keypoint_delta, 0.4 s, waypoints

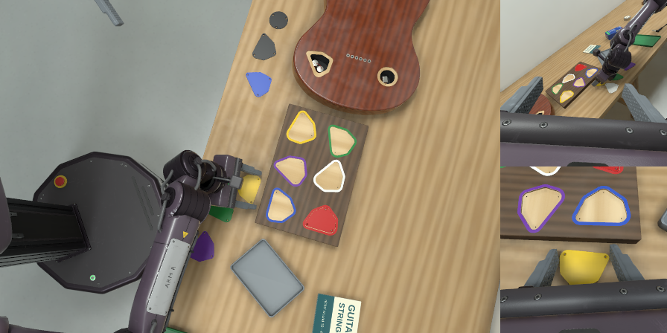R 10 977 96, 66 74 -11, -16 0 -99, 70. L -186 665 396, 55 29 -78, -81 39 -43, 110. Camera 993, 0 99 15, 100 0 0

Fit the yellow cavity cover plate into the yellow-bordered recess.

R500467500497500502504499510 L500500500500500500500500500
